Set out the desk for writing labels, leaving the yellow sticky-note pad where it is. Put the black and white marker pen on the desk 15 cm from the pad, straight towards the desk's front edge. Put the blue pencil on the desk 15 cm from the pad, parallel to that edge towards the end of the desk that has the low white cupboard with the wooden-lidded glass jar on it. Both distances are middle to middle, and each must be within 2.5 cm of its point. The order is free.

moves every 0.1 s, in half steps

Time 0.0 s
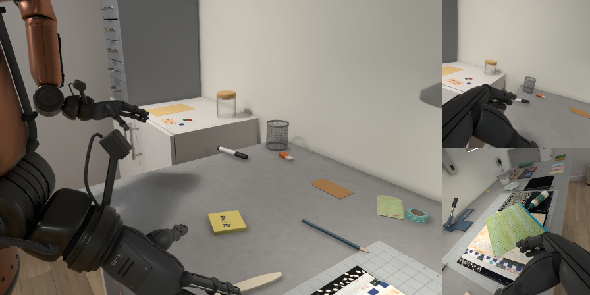C521 R496564327554548569560535429080t513490603i518589604m503590605r489590602e443462302 L442563465585547476468509406080t513510603i518411604m503411605r489410602e382475475

hold
Lm500501500
Li498500500m500516499r500509501
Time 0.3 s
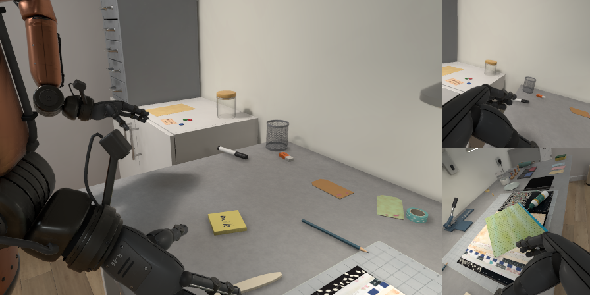C521 R496564327554548569560535429080t513490603i518589604m503590605r489590602e443462302 L441564465585547476468509406080t513510603i518411604m503412605r489410602e382475475

Li496500500m500537488r500536496
Li496500500m501547468r502554473
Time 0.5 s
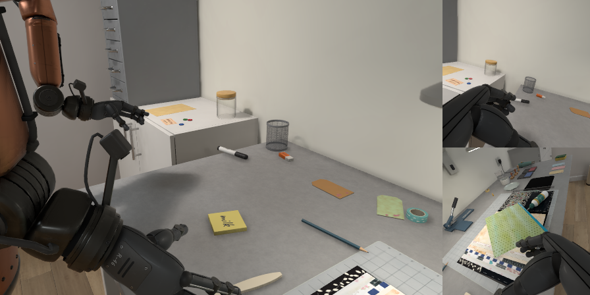C521 R496564327554548569560535429080t513490603i518589604m503590605r489590602e443462302 L441564465585547476468509406073t513510603i515411604m503439599r489435601e382475475

Li497500500m502535463r502543457
Lm501515473r502520463
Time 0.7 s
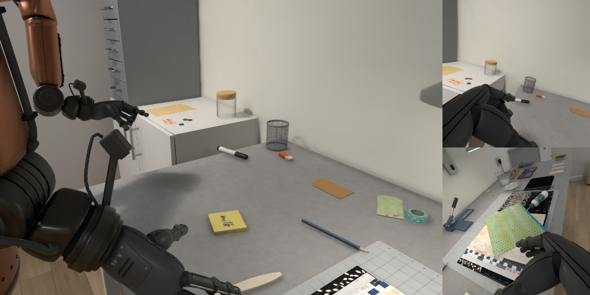C521 R496564327554548569560535429080t513490603i518589604m503590605r489590602e443461302 L441564465585547476468509406061t513510603i513411604m505462572r491466569e382475475

hold
Lm500501495r500501494
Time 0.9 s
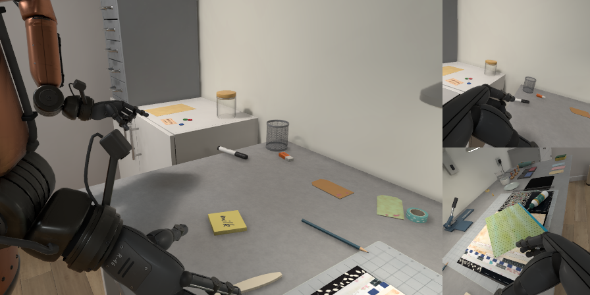C521 R496564327554548569560535429080t513490603i518589604m503590605r489590602e443461302 L441563465585547476468509406061t513511603i513411604m505463566r491467560e382475475

Lt500499500i500501500m500500496r500499495
L506498505t500488501i500511501
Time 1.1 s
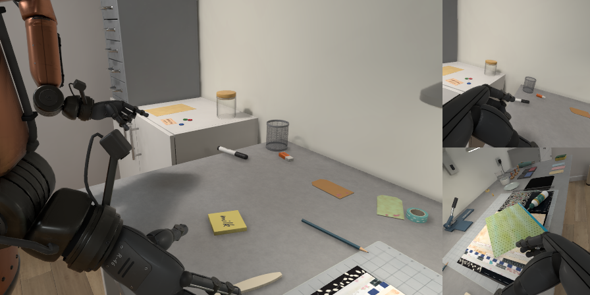C521 R496564327554548569560535429080t513490603i518589604m503590605r489590602e443461302 L442564465585547476468509406059t513509604i513413604m505463563r491467557e382475475

L515494513500500503500t500485501i500515501
L533488526502502507500t500492502i500508502
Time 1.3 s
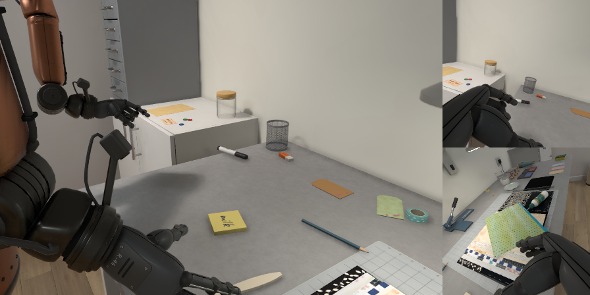C521 R496564327554548569560535428080t513490603i518589604m503590605r489590602e443462302 L444563467584548476467509406043t513499605i513424605m505463562r491466556e383474474

L550484540502502513500t501480500i501520500m501500498r500500498
L565478553503502515500t500493500i500508500m501500500r500500499
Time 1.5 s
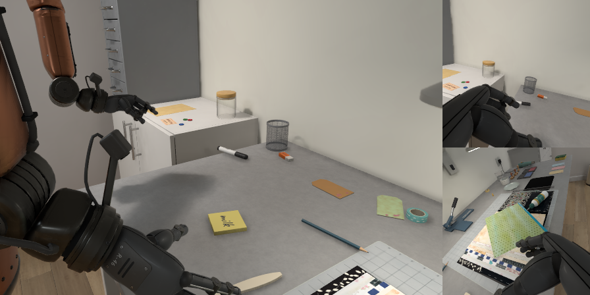C521 R496564327554548569560535428080t513490603i518589604m503590605r489590602e443462302 L450561473581553475466508406030t513491606i513433606m505463561r491466555e386470473

L573476562504502517500t501480497i501520497m500500498r500500498
L579474567506502518500t499507499i499491499m500500501r500500501
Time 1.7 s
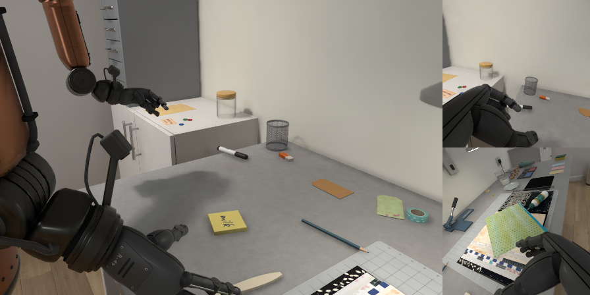C521 R496564327554548569560535428080t513490603i518589604m503590605r489590602e444462302 L456560478578557475465508407023t513486605i513437605m506463561r491466554e391464471

L582474567503502518500
L580474566503502518500
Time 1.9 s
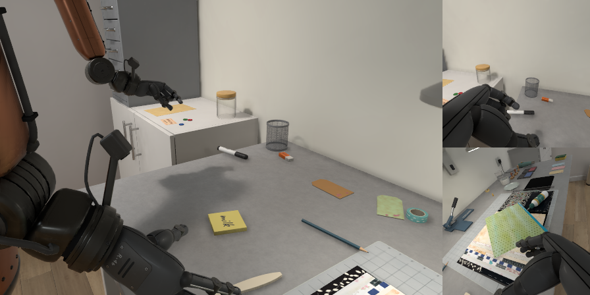C521 R496564327554548569560535428080t513490603i518589604m503590605r489590602e444462302 L467557487573564475463506407034t512492605i513429605m505463562r491466555e395461468

L580474566504502520500t500505500
L580472566504504520500
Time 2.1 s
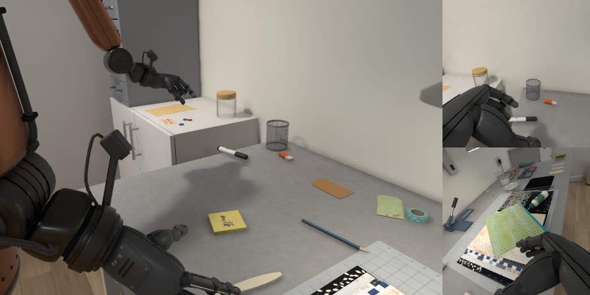C521 R496564327554548569560535428080t513490603i518589604m503590605r489590602e444462302 L476554495567570476462505408037t512495605i512426605m505463562r491466555e399459466

L579474567504504520500
L579476567506502518500
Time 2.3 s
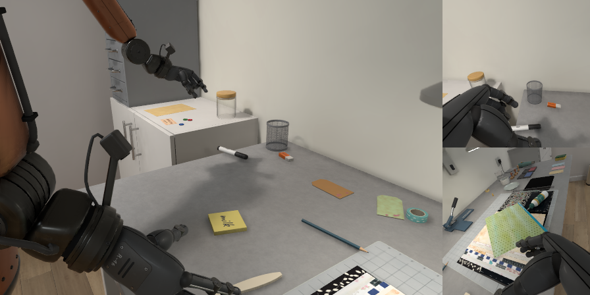C521 R496564327554548569560535428080t513490603i518589604m503590605r489590602e444462302 L484552502562575476460504409038t513495605i512426605m505463562r491466555e402460465

L582476564504502517500
L580476563503502518500
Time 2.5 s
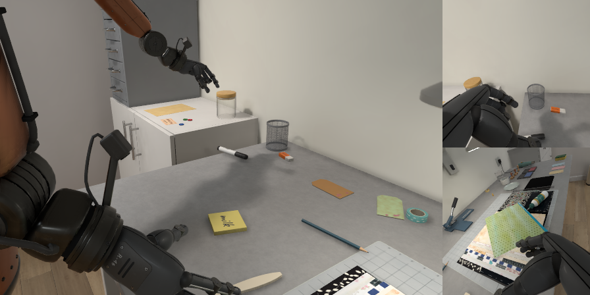C521 R496564327554548569560535428080t513490603i518589604m503590605r489590602e443462302 L493549509557579476459502409038t513495605i512426605m505463562r491466555e406464466

L576476565506502518500
L566478559505502515500
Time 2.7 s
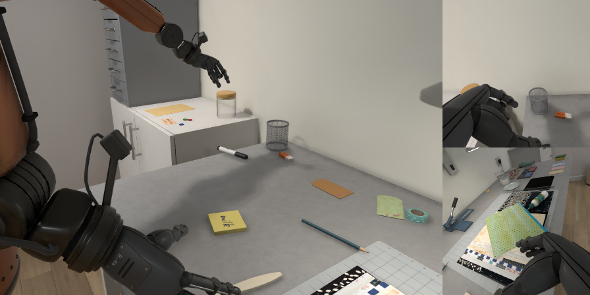C521 R496564327554548569560535428080t513490603i518589604m503590605r489590602e443462302 L501547516551583477458501409038t513495605i512426605m505463562r491466555e409472467

L554482551502502513500
L539486538502500507500
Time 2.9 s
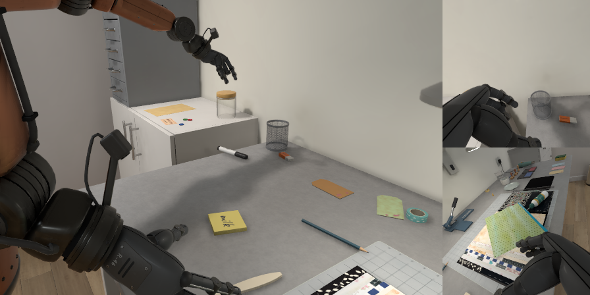C521 R496564327554548569560535428080t513490603i518589604m503590605r489590602e443462302 L506546520548585477457500410038t513495605i512426605m505463562r491466555e413481466

L525490524
L512492513502500501500
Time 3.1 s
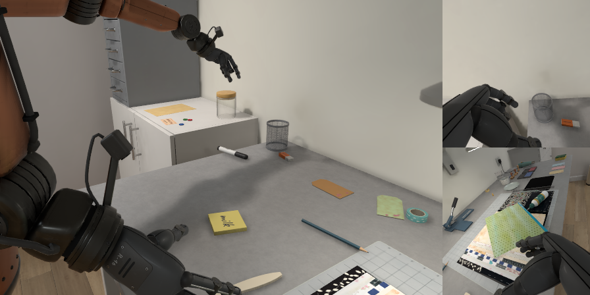C521 R496564327554548569560535428080t513490603i518589604m503590605r489590602e444462302 L509545523547586478457500410038t513495605i512426605m505463562r491466555e417487464

hold
hold
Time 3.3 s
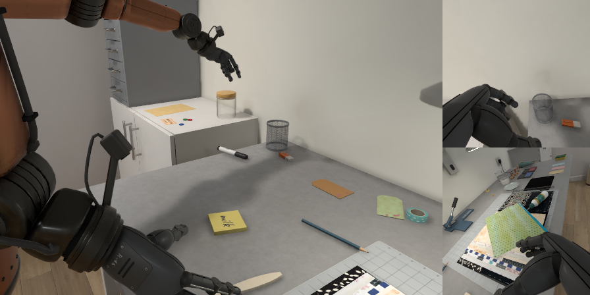C521 R496564327554548569560535428080t513490603i518589604m503590605r489590602e444462302 L509545523546586478457500410038t513495605i512426605m505463562r491466555e419488463

L499500502
R500498500
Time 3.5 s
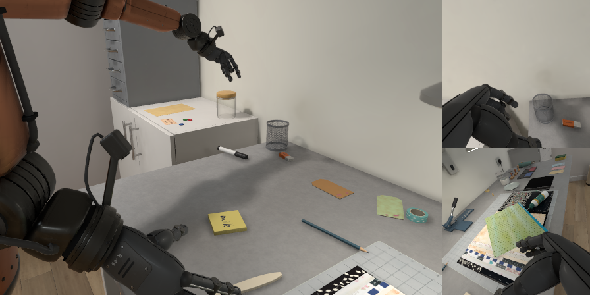C521 R496564327554548569560535428080t513490603i518589604m503590605r489590602e444462302 L509545524546586478457500410038t513495605i512426605m505463562r491466555e419488463

L500502500
Re497500500 L500506500e499506502
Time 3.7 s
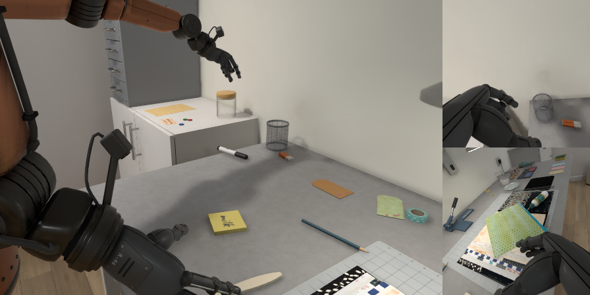C521 R496564327554548569560535428080t513490603i518589604m503590605r489590602e443461302 L509545524546586478457500410038t513495605i512426605m505463562r491466555e419489463

Re494500498 L498512499e496512502
R498498499e493500499 L497516500e496516502
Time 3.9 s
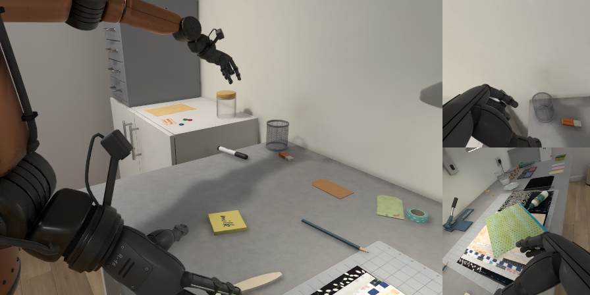C521 R496564327554548569560535428080t513490603i518589604m503590605r489590602e443462302 L509547524546586478457500410038t513495605i512426605m505463562r491466555e418490463

Re493498499 L500516500e500518500
Re491500498 L500520500e500522500
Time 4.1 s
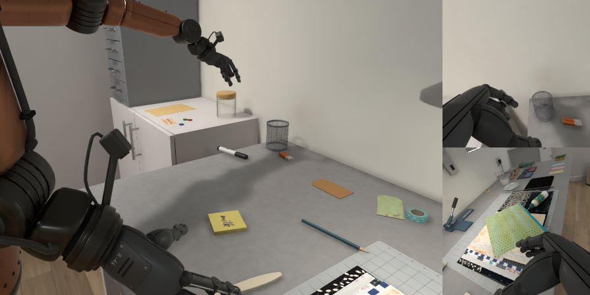C521 R496564327554548569560535428080t513490603i518589604m503590605r489590602e442462302 L509549524546586478457500410038t513495605i512426605m505463562r491466555e418492463

Re488502498 L501524498e500524500
Re486502498 L500528500e500528500
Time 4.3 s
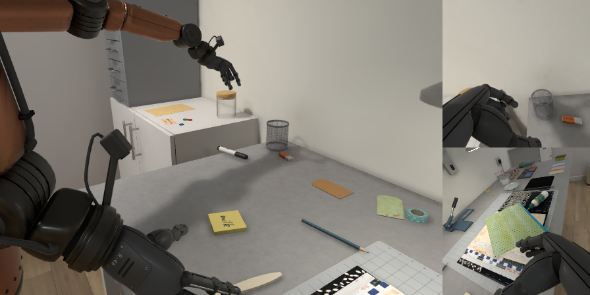C521 R496564327554548569560535429080t513490603i518589604m503590605r489590602e441462302 L509551524546586478457500410038t513495605i512426605m505463562r491466555e418495463

Re484502497 L500528500e500530500
Re484502497 L499532502e499532502
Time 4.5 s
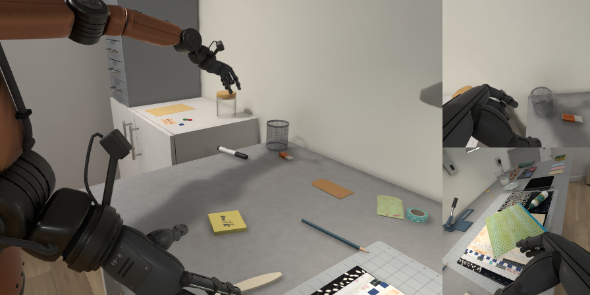C521 R496564327554548569560535428080t513490603i518589604m503590605r489590602e439462302 L509556524546586478457500410038t513495605i512426605m505463562r491466555e418498463

Re481502497 L500534500e499536502
R500498500e479504497 L500538500e499538502
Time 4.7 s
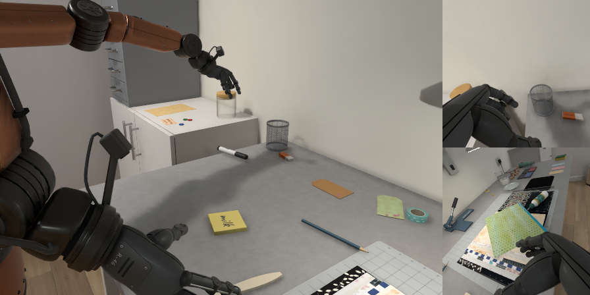C521 R496564327554548569560535428080t513490603i518589604m503590605r489590602e437462302 L509560524546586478457500410038t513495605i512426605m505463562r491466555e418502463

R500498500e477504496 L498542499e499540502
Re477504496 L500540500e500540500
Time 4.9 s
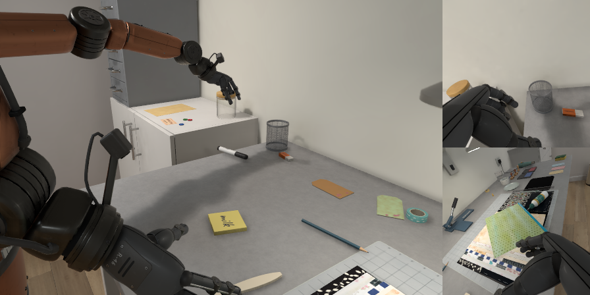C521 R496564327554548569560536428080t513490603i518589604m503590605r489590602e435463301 L509564524546586478457500410038t513495605i512426605m505463562r491466555e418507463

Re477506496 L500542500e500542500
Re476508498 L500544500e500542500
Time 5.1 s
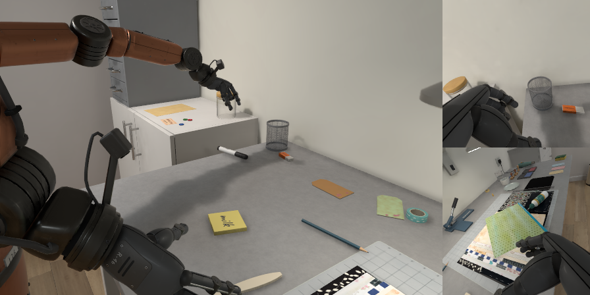C521 R496564327554548569560535428080t513490603i518589604m503590605r489590602e433464301 L509569523546586478457500410038t513495605i512426605m505463562r491466555e419511463

Re474508496 L500544500e500542500
Re474510496 L500544500e500542500
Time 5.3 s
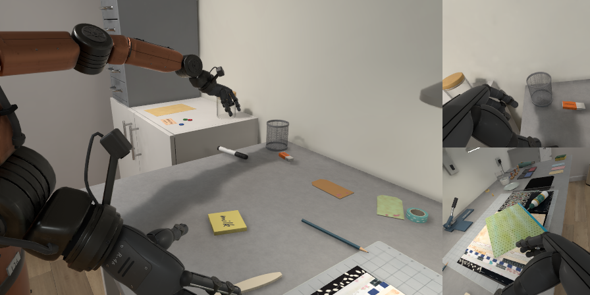C521 R496564327554548569560535428080t513490603i518589604m503590605r489590602e430465300 L509574523546586478457500410038t513495605i512426605m505463562r491466555e419516463

Re474510496 L500542500e500542500
Re474512496 L500538500e499538502
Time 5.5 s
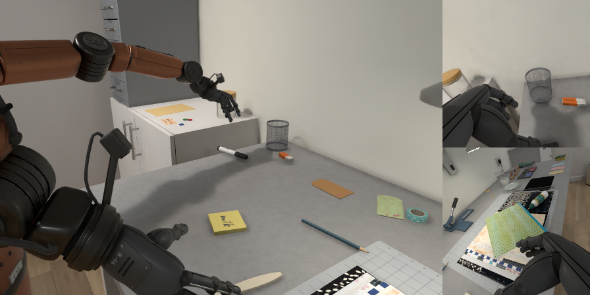C521 R496564327554548569560536428080t513490603i518589604m503590605r489590602e427466300 L509579523546586478457500410038t513495605i512426605m505463562r491466555e419521463

R500500500e473512498 L499536502e499538502
Re471514497 L499536502e499538502
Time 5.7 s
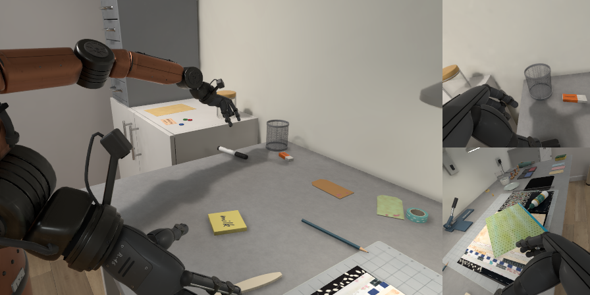C521 R496564327554548569560536428080t513490603i518589604m503590605r489590602e424467300 L509583524546586478457500410038t513495605i512426605m505463562r491466555e419525463

Re470514495 L500540500e500540500
Re470516495 L500540500e500540500
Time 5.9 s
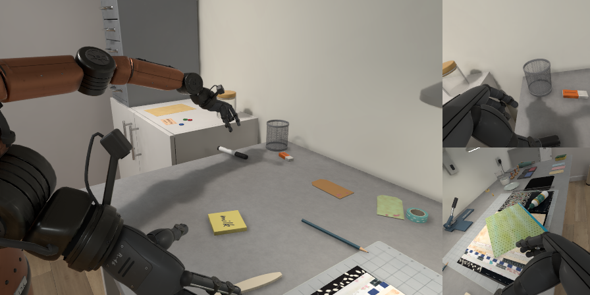C521 R496564327554548569560536428080t513490603i518589604m503590605r489590602e421469299 L509588524546586478457500410038t513495605i512426605m505463562r491466555e419530463

Re470516498 L500538500e499540502
Re470518498 L500536500e499538502
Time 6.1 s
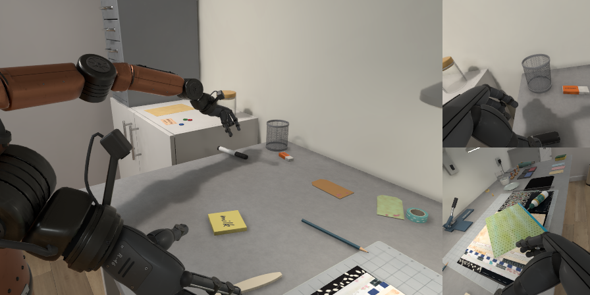C521 R496564327554548569560536429080t513490603i518589604m503590605r489590602e417470299 L509592524546586478457500410038t513495605i512426605m505463562r491466555e419534463

R500500500e470520498 L500534500e499536502
Re470520498 L500532500e499534502
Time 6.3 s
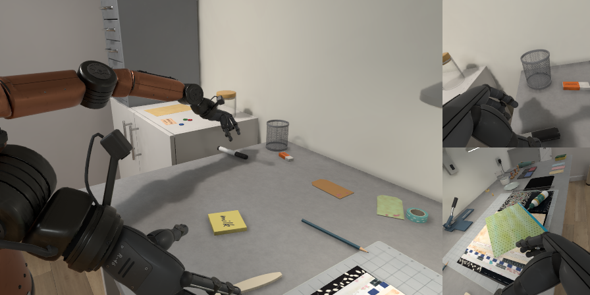C521 R496564327554548569560536428080t513490603i518589604m503590605r489590602e414473299 L509596524546586478457500410038t513495605i512426605m505463562r491466555e419538463

Re473520498 L500530500e499530502
Re477516499 L500526500e499526502
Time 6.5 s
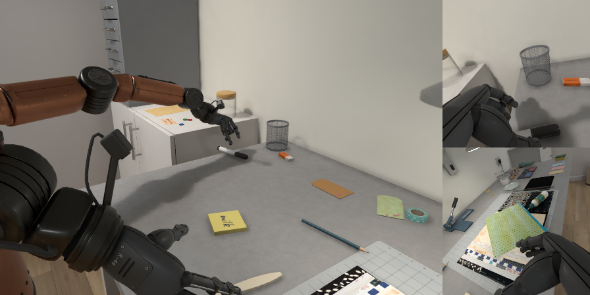C521 R496564327554548569560536429080t513490603i518589604m503590605r489590602e411475299 L509599524546586478457500410038t513495605i512426605m505463562r491466555e419542463

R500500500e483514499 L500522500e499522502
Re487512500 L498520499e499520502
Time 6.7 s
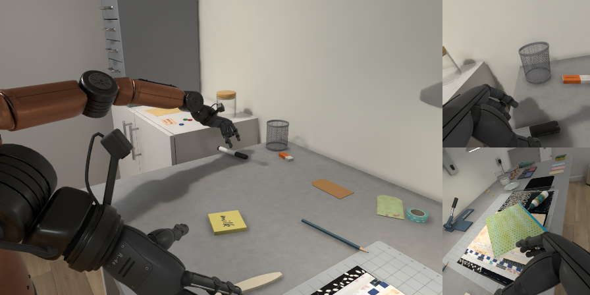C521 R496564327554548569560536428080t513490603i518589604m503590605r489590602e409476298 L509601524546586478457500410038t513495605i512426605m505463562r491466555e419544463

Re490510499 L498518499e499516502
Re492508501 L500514500e500514500
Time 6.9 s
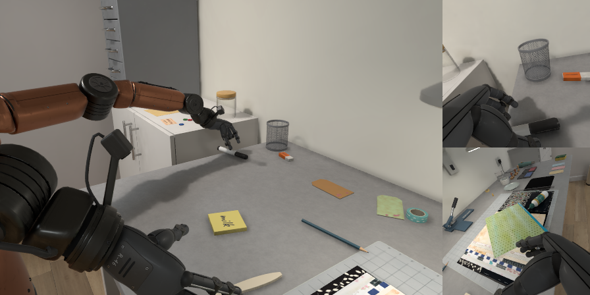C521 R496564327554548569560536428080t513490603i518589604m503590605r489590602e408477298 L509603524546586478457500410038t513495605i512426605m505463562r491466555e418546463

L500508500
L500506500
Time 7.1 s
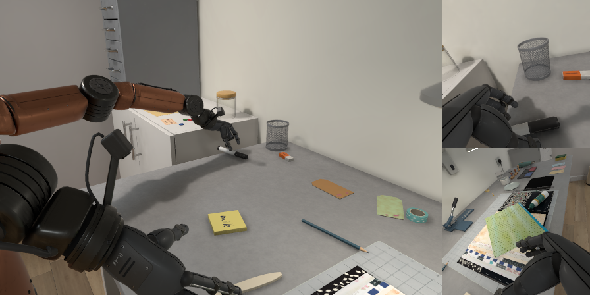C521 R496564327554548569560536429080t513490603i518589604m503590605r489590602e407478299 L509604524546586478457500410038t513495605i512426605m505463562r491466555e418547463

L500502500
hold
hold
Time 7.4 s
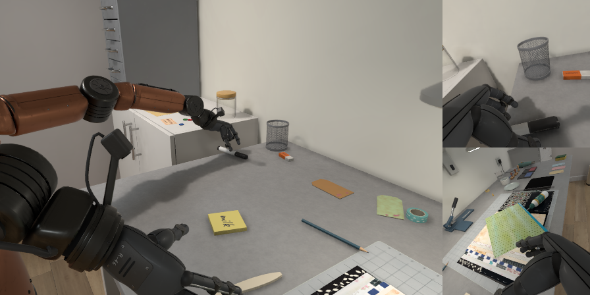C521 R496564327554548569560536429080t513490603i518589604m503590605r489590602e407478299 L509604524546586478457500410038t513495605i512426605m505463562r491466555e419548463

Lt500498500i500504500
L497502500t500494500i500507500
L493504502500502500500t500499500i500502500
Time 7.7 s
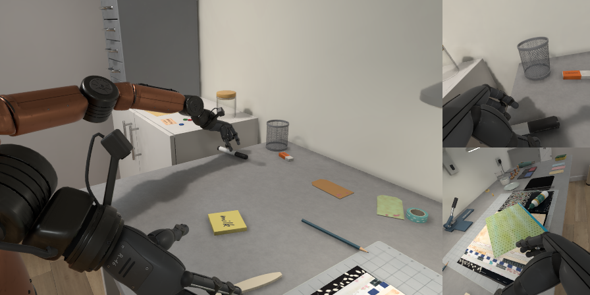C521 R496564327554548569560536429080t513490603i518589604m503590605r489590602e407478299 L509604524546586478457500410034t513493605i512430605m505463562r491466555e418548463

L492506504t501491500i501509500
R500500500 L492508504501502498500t500499500i500499500
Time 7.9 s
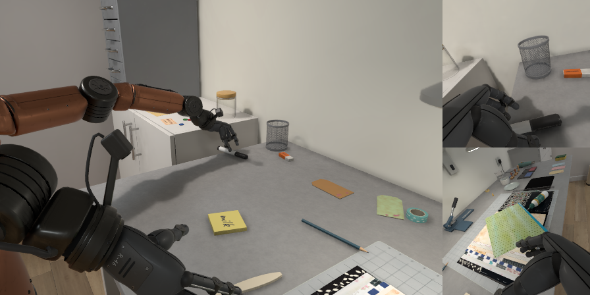C521 R496564327554548569560536429080t513490603i518589604m503590605r489590602e407478298 L508605524546586478456500410032t513492605i512431605m505463562r491466555e418548464

L493508502501502498500
L493508502500504500500
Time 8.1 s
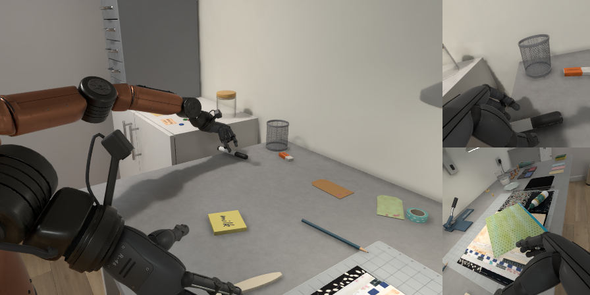C521 R496564327554548569560536429080t513490603i518589604m503590605r489590602e407478299 L507606524546586478456501410029t513490605i513432605m505463562r491466555e417548464

L493508502
L493508502500502500500
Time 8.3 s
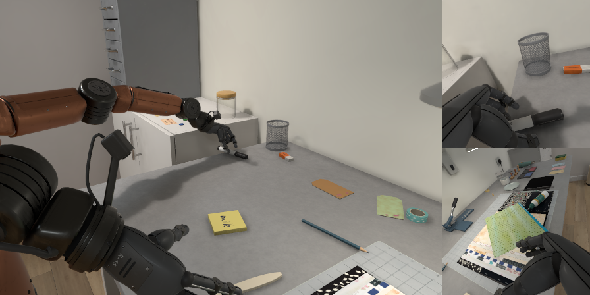C521 R496564327554548569560536429080t513490603i518589604m503590605r489590602e407478299 L506607525546586477455500411031t513490605i513430605m505463562r491466555e416549465

L494508500500502500500
L496510502500502500500
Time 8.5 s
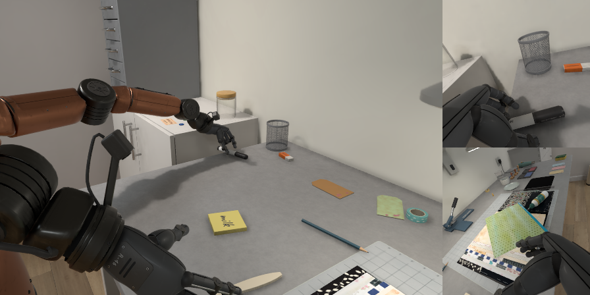C521 R496564327554548569560536429080t513490603i518589604m503590605r489590602e407478299 L506608525546586476454500411031t513491605i513430605m505463562r491466555e416550465

L497510500500502500500
L498510499500502500500
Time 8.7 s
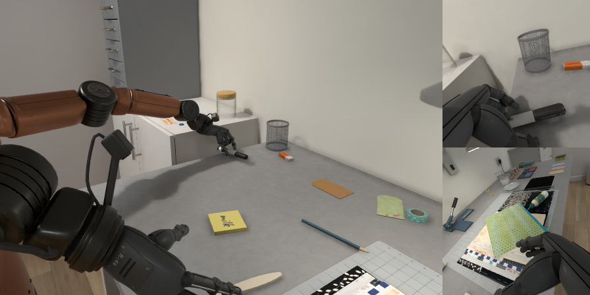C521 R496564327554548569560536429080t513490603i518589604m503590605r489590602e407478299 L506609525545586476453500412031t513491605i513430605m505463562r491466555e416551465

L499510502
L500510500
